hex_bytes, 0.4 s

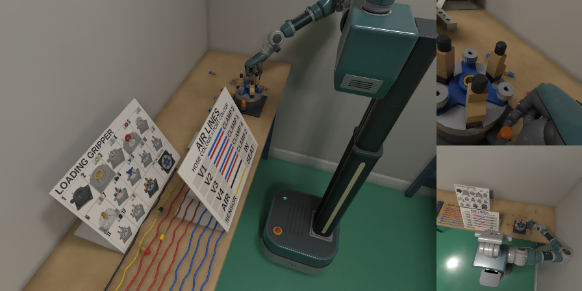R 168 807 1179, 4 96 -29, -100 1 -8, 6, tips 15 31 124, 16 60 126, 7 45 62, -10 42 56, -22 42 51. Base. Camera 884, 0 73 68, 100 0 0

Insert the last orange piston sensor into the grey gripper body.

8047F57F981E808808E3A7FD79E8107F285F810800800800800800800800800800800800800
